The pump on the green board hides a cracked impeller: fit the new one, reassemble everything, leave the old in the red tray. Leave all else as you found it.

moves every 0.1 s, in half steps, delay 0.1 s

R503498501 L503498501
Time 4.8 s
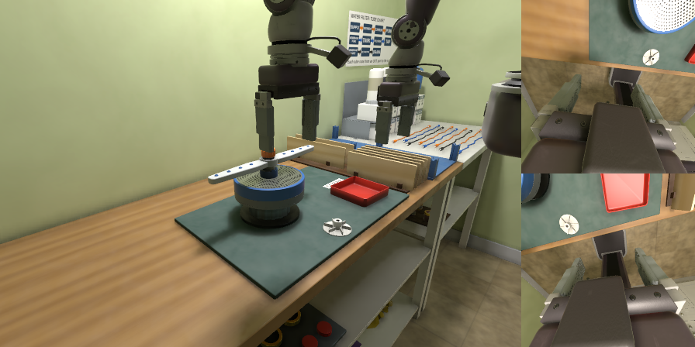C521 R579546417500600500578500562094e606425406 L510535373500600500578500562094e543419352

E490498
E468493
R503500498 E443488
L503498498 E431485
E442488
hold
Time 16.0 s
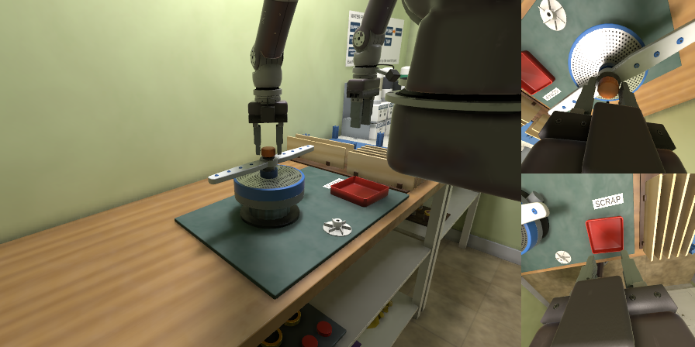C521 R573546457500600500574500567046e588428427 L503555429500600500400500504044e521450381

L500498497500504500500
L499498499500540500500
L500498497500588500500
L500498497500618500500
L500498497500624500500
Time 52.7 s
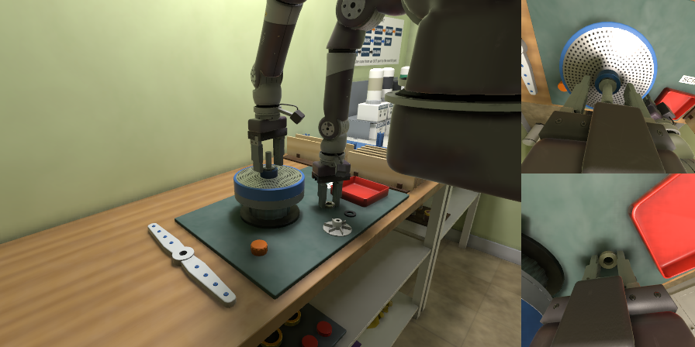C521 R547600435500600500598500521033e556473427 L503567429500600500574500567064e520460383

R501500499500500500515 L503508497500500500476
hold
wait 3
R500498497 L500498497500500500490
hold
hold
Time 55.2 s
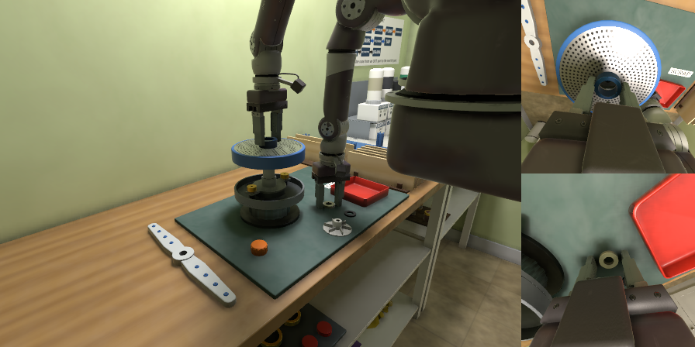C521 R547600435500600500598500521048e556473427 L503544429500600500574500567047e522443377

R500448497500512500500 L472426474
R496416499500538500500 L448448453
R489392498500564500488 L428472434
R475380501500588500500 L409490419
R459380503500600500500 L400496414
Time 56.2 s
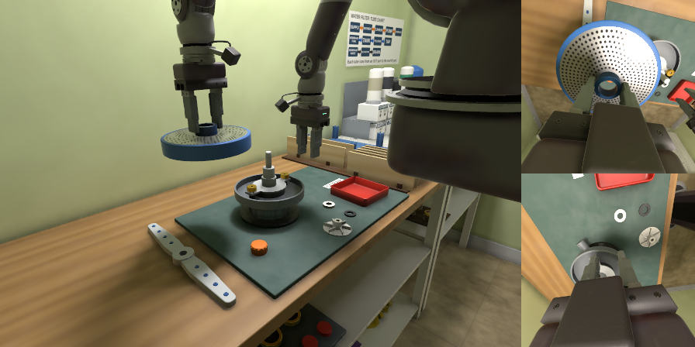C521 R526559436500600500548500412036e557444415 L464533397500600500574500567047e501435356

R445504504500596503500 L400534414
R472530501500572503500 L404544418
R489552501501544501500 L409554422
R497558500501520501500 L416570426
R500548500 L422582431
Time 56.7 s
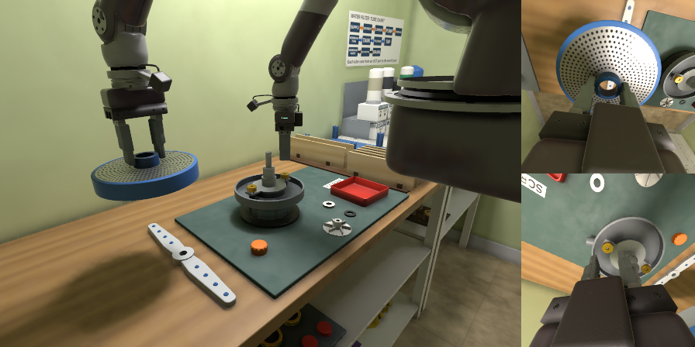C521 R515566437501600500486500401036e551455415 L438545376500600500574500567047e484447347

R503528500 L432598441
L444608452
L459620462
L472624474501500501500
L487618485
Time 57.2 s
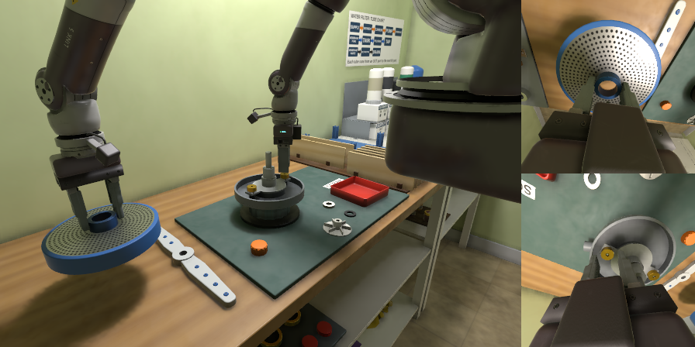C521 R515571437500600500485500401036e551457416 L422572363501600500574500567047e472475342

L495602493
L500572497
L503546500
L504520501
hold
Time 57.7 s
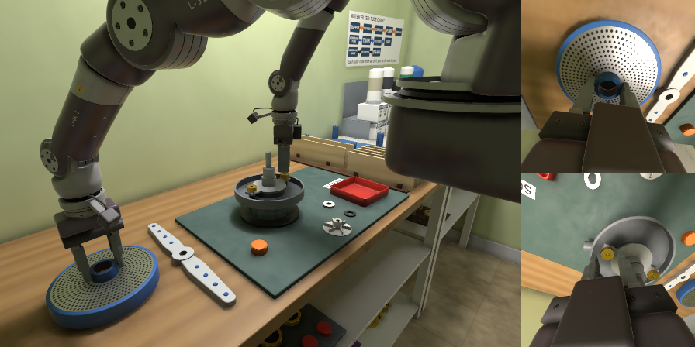C521 R515571437500600500485500401036e551457416 L420592361500600500574500567047e472491342

L506502500500500500500
hold
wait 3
R504498501
hold
hold
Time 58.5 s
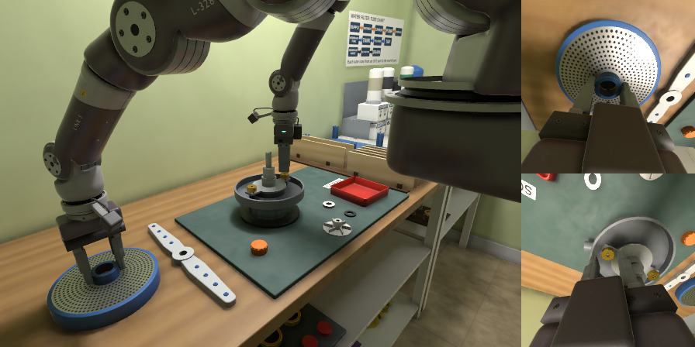C521 R515571438500600500485500401036e551457416 L421592361500600500574500567047e472492342

hold
R501518501497500503500
R501532501495500506500 L503500500
R503528500
R503510500497500503480 L503500500500500500517
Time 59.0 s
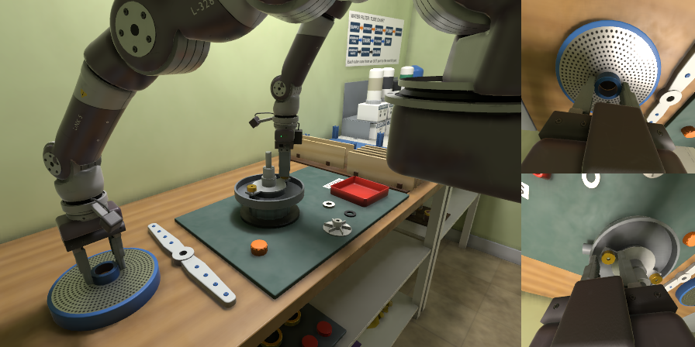C521 R515576438498600498485498401036e550461418 L420592361500600500574500567047e472492342

hold
hold
hold
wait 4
L507496501
hold
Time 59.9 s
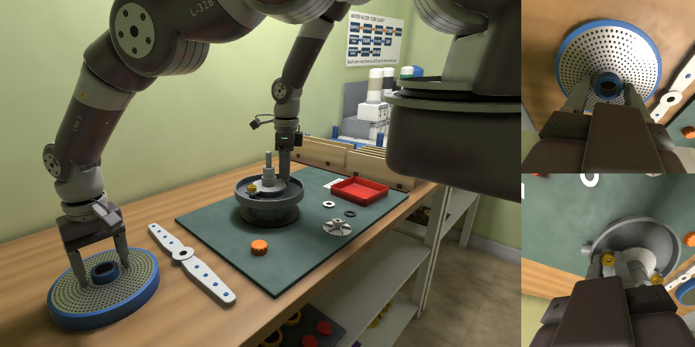C521 R515576438497600498485497401025e551461418 L420593361500600500574500567064e472492342

hold
hold
R503498500501454501500
R503498500501406501500
R503498500504384501500
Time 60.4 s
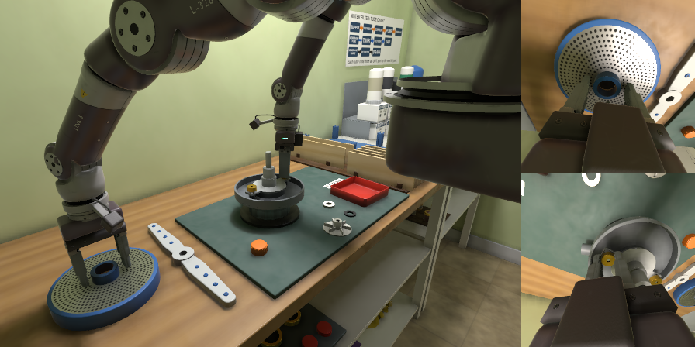C521 R515576438497600497506497400025e551462418 L421592361500600500574500567064e472491342

R503498500504382504500
R503498500504382504500
R503498500504382504500
R503496500504382504500
R503496500503382503500
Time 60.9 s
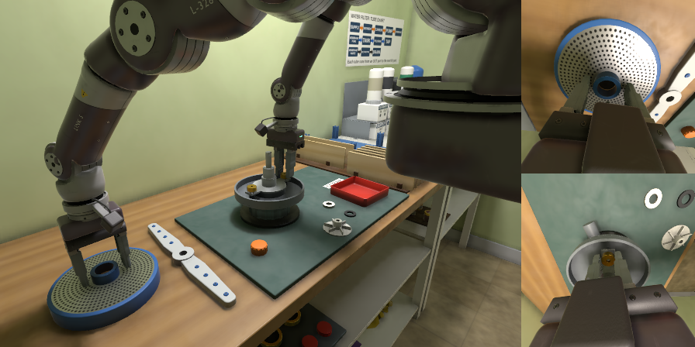C521 R515576438498600498590501456025e551462418 L421593361500600500574500567064e472491342

R503496500503382503500
R501496501504382504500
R501496501503382506500
R501496501502382504500
R501496501503382503500
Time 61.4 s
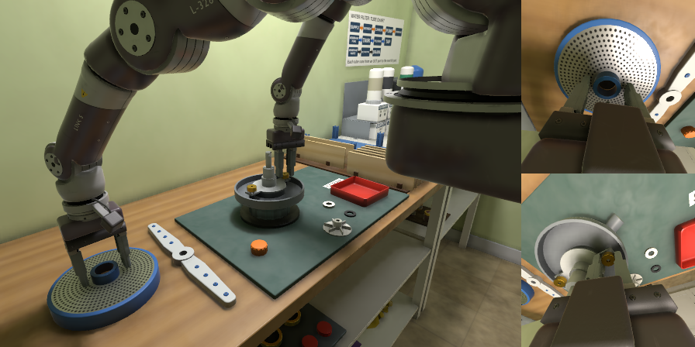C521 R515576438498600498582503557025e551462418 L421592361500600500574500567064e472491342

R501496501503382503500
R501496501503382503500
R501496501504384504500
R501496501506382503500
R503496500506382503500
